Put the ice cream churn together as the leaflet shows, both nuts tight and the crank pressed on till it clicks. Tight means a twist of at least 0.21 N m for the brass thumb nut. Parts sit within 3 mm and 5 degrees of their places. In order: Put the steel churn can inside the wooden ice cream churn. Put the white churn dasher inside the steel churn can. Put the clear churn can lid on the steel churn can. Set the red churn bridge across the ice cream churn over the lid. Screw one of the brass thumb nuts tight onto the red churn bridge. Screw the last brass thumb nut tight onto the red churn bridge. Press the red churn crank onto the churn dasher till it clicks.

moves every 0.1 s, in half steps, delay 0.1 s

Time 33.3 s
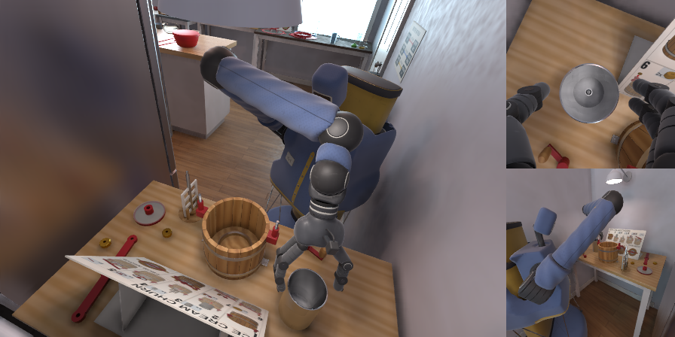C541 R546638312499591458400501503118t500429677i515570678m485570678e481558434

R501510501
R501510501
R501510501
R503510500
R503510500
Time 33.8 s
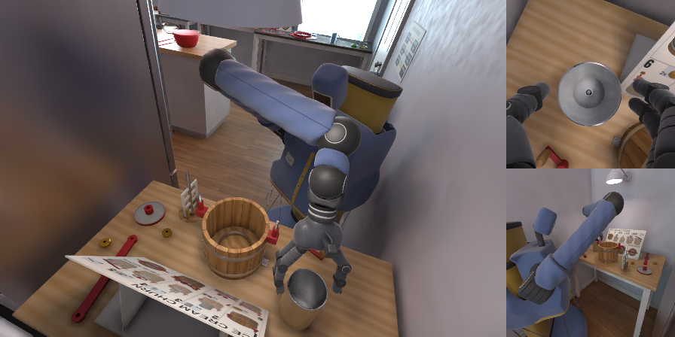C541 R546641312499591458400501503118t500429677i515570678m485570678e480560434

R501508501
R501508501
R501510501
R501510501
R501510501
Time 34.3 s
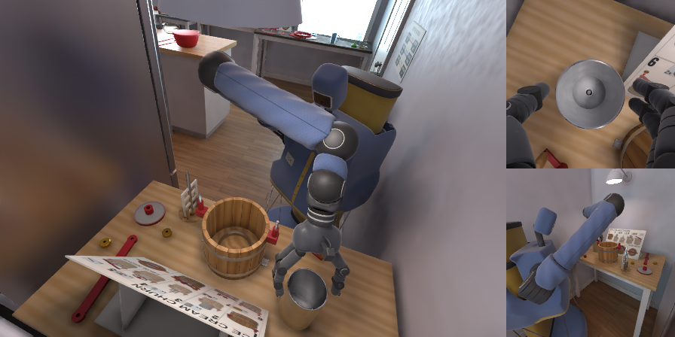C541 R546645312499591458400501503118t500429677i515570678m485570678e479561433

R501510501
R501510501
R501508501
R503508500
R503504500
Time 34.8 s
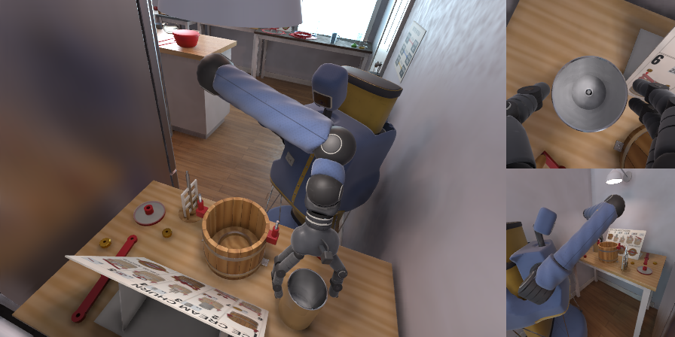C541 R546648312499591458400501503118t500429677i515570678m485570678e479563432

hold
R501498501
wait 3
Rt500504500i500498500m500498500
R500498500t500510501i500493501m500493501
Rt500505500i500495500m500495500
R501498501i500495500m500495500
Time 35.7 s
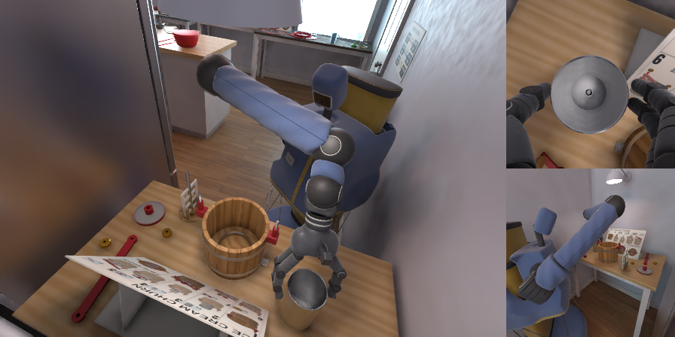C541 R546648312499591458400501503106t500436677i515565678m485565678e479563432

Ri500496500m500496500
Rt500500499i500495500m500495500
Rt500502500i500495500m500495500
Rt500504500i500495500m500495500
Rt500504500i500495500m500495500
Rt500504500i500495500m500495500
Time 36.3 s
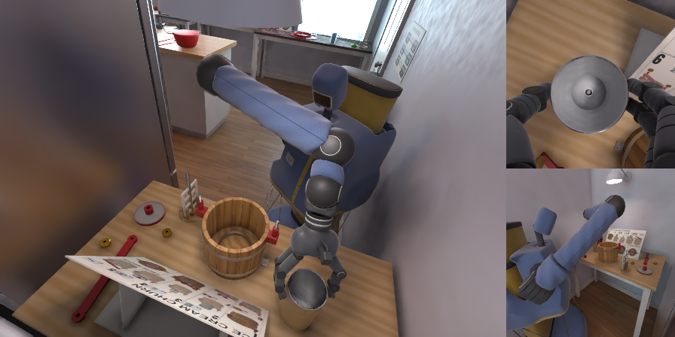C541 R546648312499591458400501503097t500437677i515558678m485558678e478563432

Rt500498500i500495500m500495500
Rt500502500i500498500m500498500
Rt500513500i500492500m500492500
Rt500524499i500485499m500485499
Rt500528498i500480498m500480498
hold
Rt500528497i500478498m500477498
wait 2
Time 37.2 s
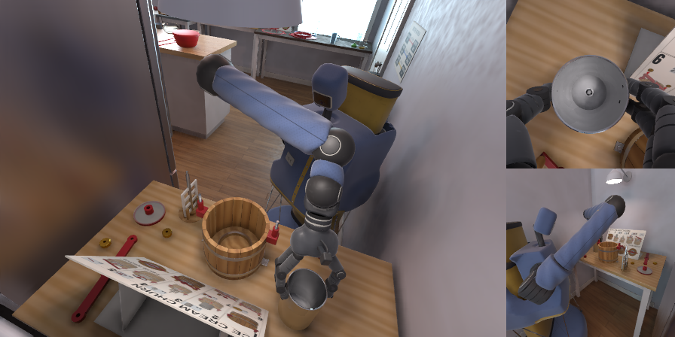C541 R546648312499591458400501503091t500441677i515554678m485555678e478563432

hold
hold
R500498503
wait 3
R501484501
R501466501
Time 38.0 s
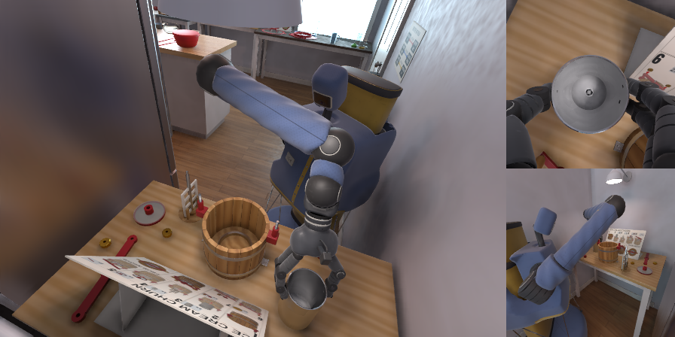C541 R545647312499591458400501503091t500441677i515554678m485555678e479563432

R503442503
R501420501500502500500
R492402500500506500500
R479398497501508501500e532454527
R456404496501508501500e536440543
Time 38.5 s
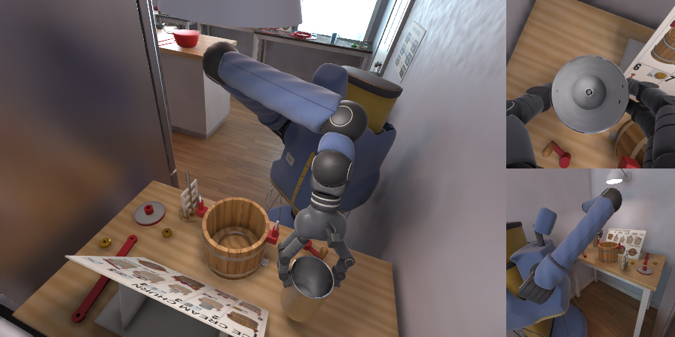C541 R543626311497591458400500507091t500441677i515554678m485555678e485553438

R437414495500508500500e524448548
R419426502500508500500e499470541
R409440512500508500500e484484539
R407450524499508501500e473486545
R413454537499508501500e481474560
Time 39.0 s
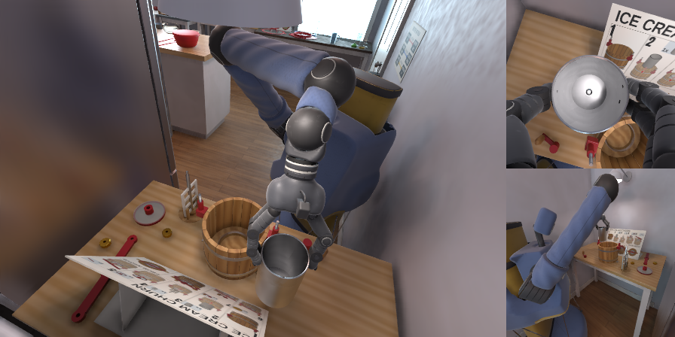C541 R520608313495591459401501514091t500441677i515554678m485554678e485544450

R420456555500508500500e484464576
R428460570500508500500e474472579
R440470583500508503500
R454480592501508501500
R473490599500508500500
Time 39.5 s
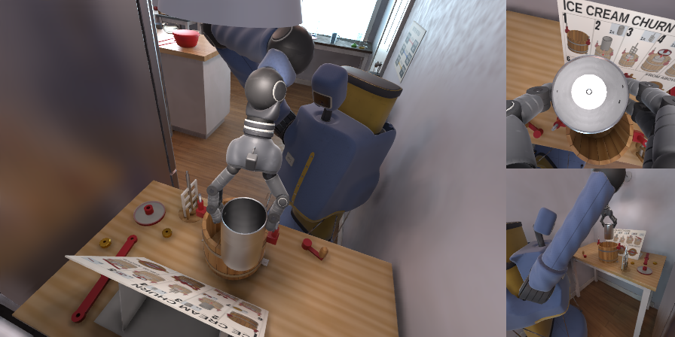C541 R502600334492591459402501521091t500441677i515554678m485554678e477537473

R486504601500508500500
R499528595501508501500
R508554578503508500500
R510580547503508500500
R509596522503506500500
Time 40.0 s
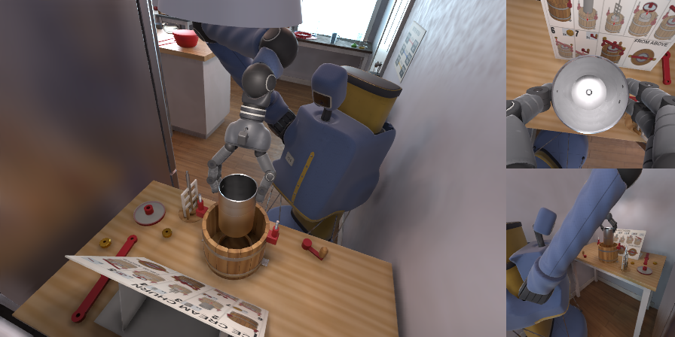C541 R500611356488590459404500529091t500441677i515554678m485554678e464541490

R508600506501504499500e464536484
R505594503e467536481
R504574502e471530483
R504554502500500500500
R504526502
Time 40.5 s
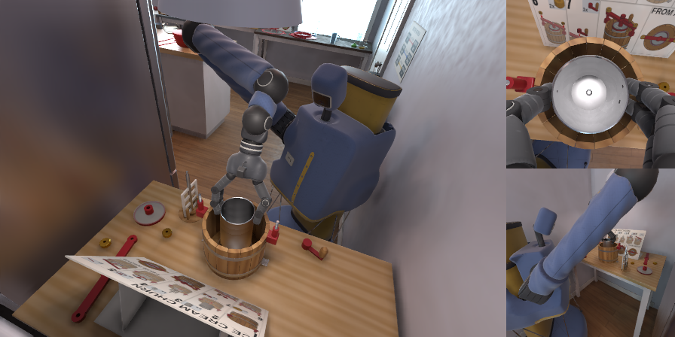C541 R500635357487591460405501531091t500441677i515554678m485554678e457549485

hold
hold
hold
hold
R503496497
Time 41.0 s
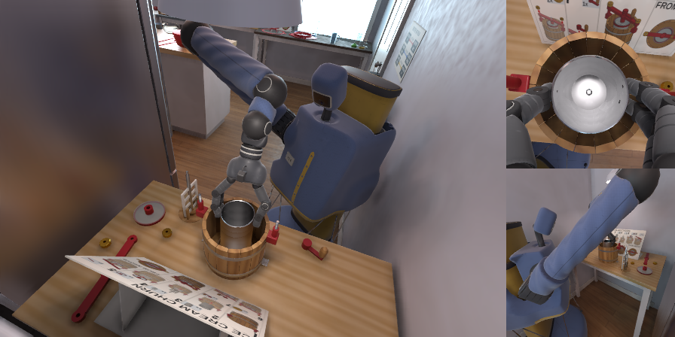C541 R501636357487591460405501531091t500441677i515554678m485554678e456549485

hold
hold
hold
R501498499
hold
R502500496
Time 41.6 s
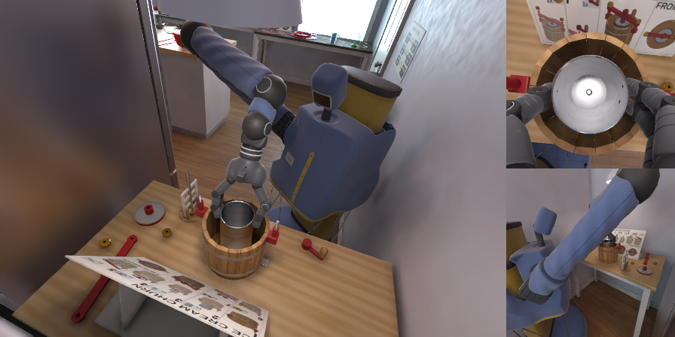C541 R500637357487591460405501531091t500441677i515554678m485554678e456549485

R502500496503500500500
R500502497
R501504499
R503506500
R503508500
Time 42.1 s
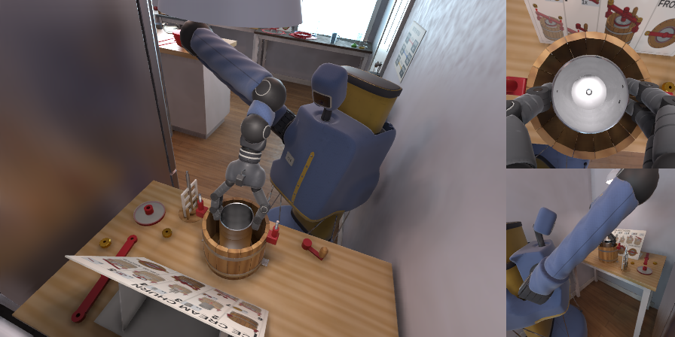C541 R500638356488591461405500531091t500441677i515554678m485554678e456550483

R503508500
R503506500
R503506500
R503506500
R501508499
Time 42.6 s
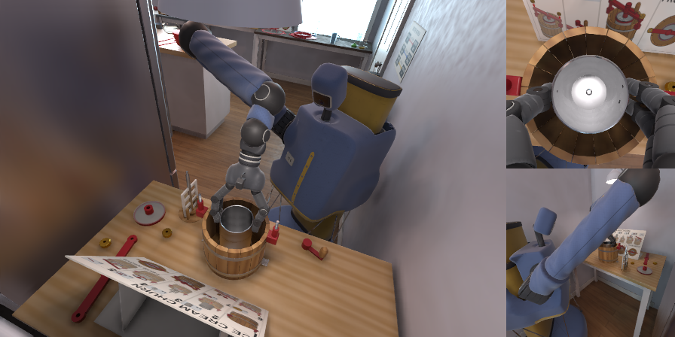C541 R500642356487591461405500531091t500441677i515554678m485554678e455551482

R503508500
R503508500
R503506500
R503506500
R503506500
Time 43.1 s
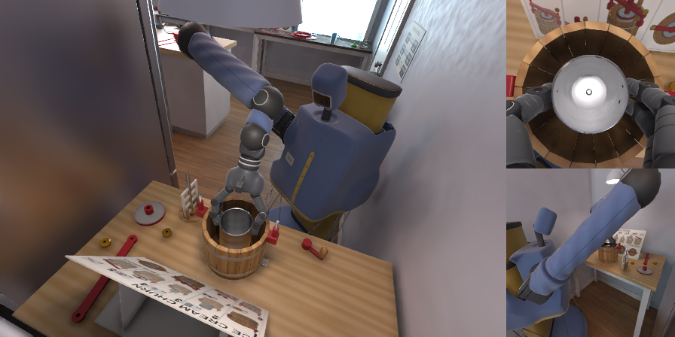C541 R500645356488591461405500531091t500441677i515554678m485555678e454553481

R503496500
hold
hold
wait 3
R501498499t500521499i500483499m500483499
Rt500507500i500494500m500494500
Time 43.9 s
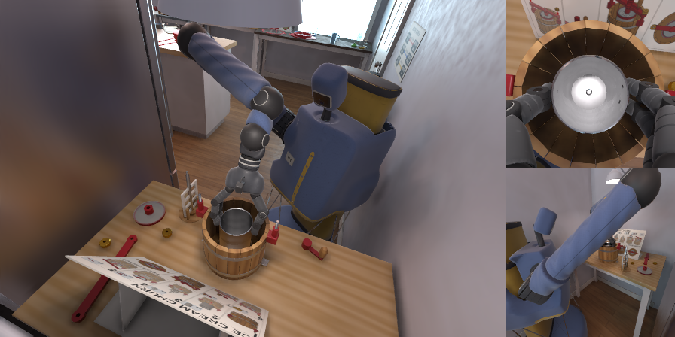C541 R500645356488591461405500531091t500441677i515554678m485555678e454553481

Rt500499500i500501500m500501500
Rt500498500i500502500m500502500
Rt500497500i500503500m500503500
Rt500497500i500503500m500503500
Ri500503500m500503500
Rt500501500i500503500m500503500
Rt500501500
Rt500501500
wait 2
R503470500
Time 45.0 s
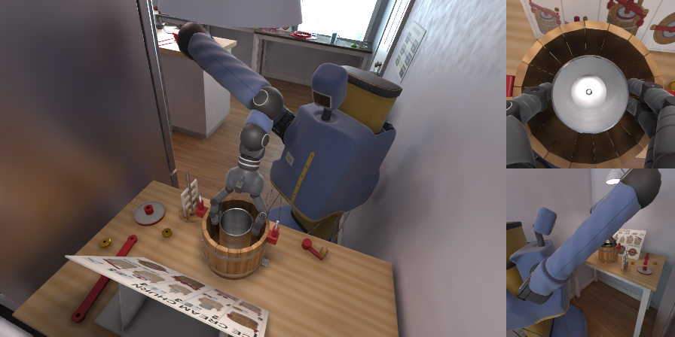C541 R500645356487591461405500531101t500437676i515560678m485560678e454553481

R503438500
R503416503500502503500
R498408504497504505500t500505500i500496500m500496500
R488414516498504507500t500513500i500489500m500489500
R470426532i500488500m500488500e524464554
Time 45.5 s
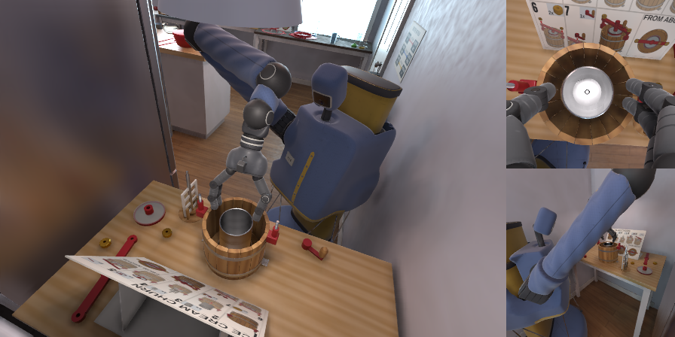C541 R498624358484590460406498533091t500442677i515556678m485556678e461544489

R455444548503504503500t500508500i500488500m500488500e528458580
R443458562503504503500t500505500i500488500m500488500e518468586
R438470569505504503500t500511500i500488500m500488500e498490576
R435480569508504500500t500511500i500488500m500488500e489502566
R435484568511504498500t500512500i500488500m500488500e505492568
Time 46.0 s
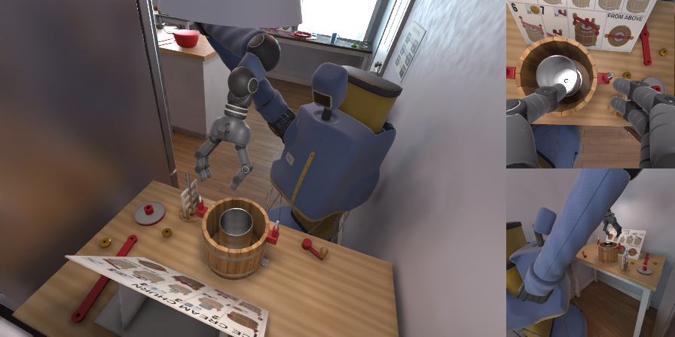C541 R482613375481591464407495536057t500458677i515537678m485538678e463538510

R436486570511504498500t500512500i500494500m500494500e520482568
R438490569514504498500t500506500i500494500m500494500e514488555
R437496567517504495500t500505500m500496500e505496541
R443508556516504494500t500503499i500497499m500497499e517488531
R455518546514504495500t500511497i500492498m500492498e520486520
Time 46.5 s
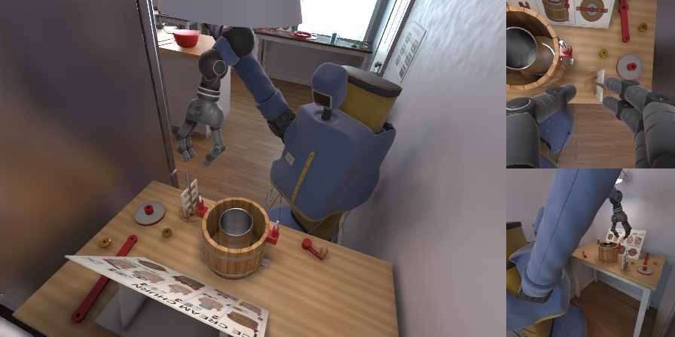C541 R464613394485596476408495538036t500469676i515528678m485528678e467535525

R477526528513504496500t500503499i500497499m500497499e507496499
R492532509511502498500t500507498i500493498m500493498
R500524500t500496502i500503501m500503501
hold
hold
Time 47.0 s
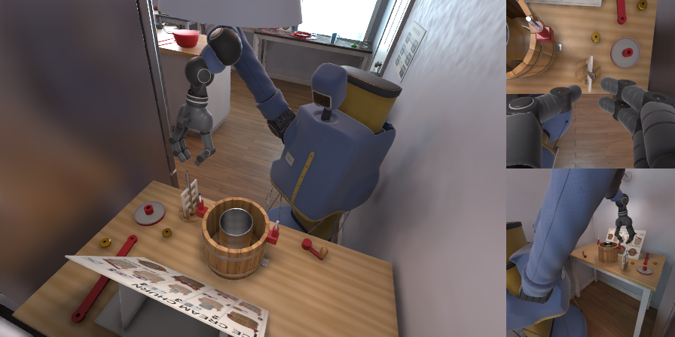C541 R461619398487598483408494539030t500473676i515525677m485525677e468535524

hold
hold
R501498499
R499504493506500497500
R491514481516502494500e515488444
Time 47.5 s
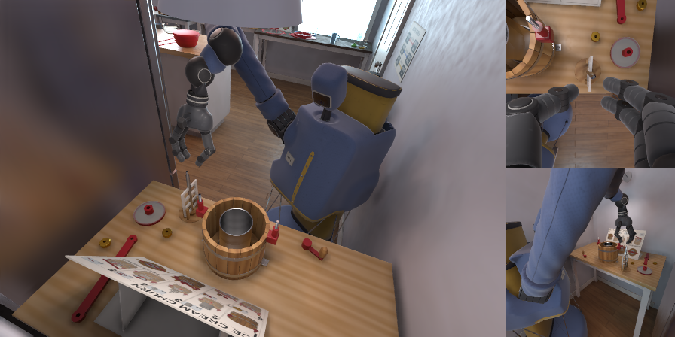C541 R460619398488598485408494539033t500471677i515527678m485527678e468534522

R488526471522502491500e535474416
R489532472526500490500e539476406
R492542485520500493500e516496424
R498560494
R500566503
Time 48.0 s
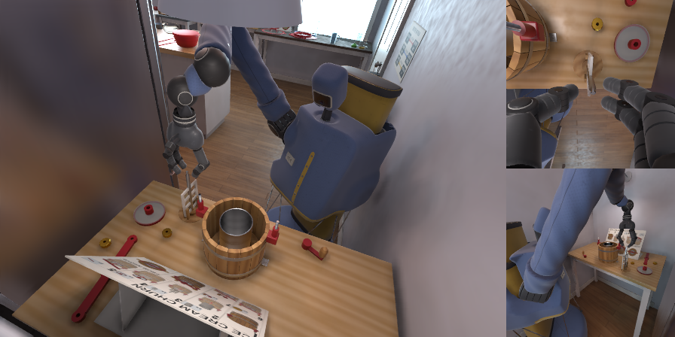C541 R458631393495600503408494539033t500471677i515527678m485527678e472532503

R501556501500500500500
R504544499
R506534497
R504530499
R503528500
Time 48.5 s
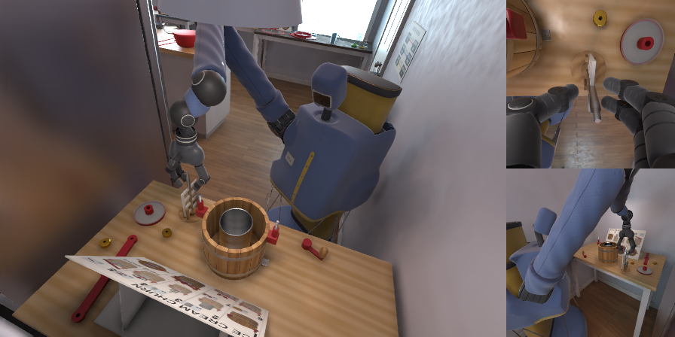C541 R458644393495600503408494539033t500471677i515527678m485527678e465537501

R503520500
hold
hold
hold
R501498499
Rt500504500i500496500m500496500
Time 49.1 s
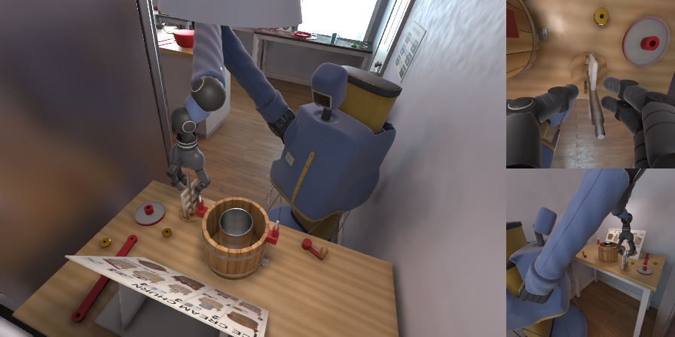C541 R458647393495600503408494539033t500471677i515527678m485527678e464539501

Rt500505500i500495500m500495500
Rt500505500
Rt500505500i500495500m500495500
Rt500505500i500495500m500495500
Rt500505500i500495500m500495500
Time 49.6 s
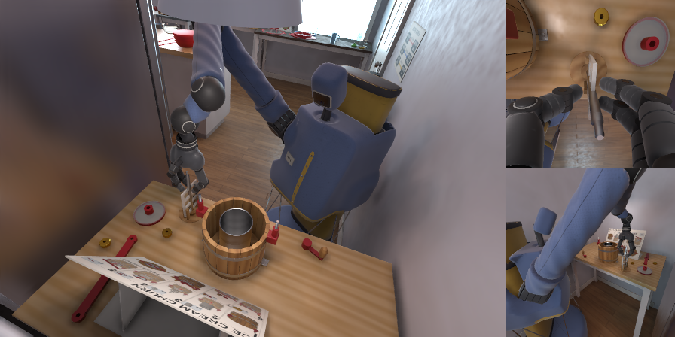C541 R457647393495600503408494539019t500479677i515520678m485520678e464539501

Rt500505500i500495500m500495500
Rt500505500i500495500m500495500
Rt500505500i500495500m500495500
Rt500505500i500495500m500495500
Rt500500499i500499500m500499500
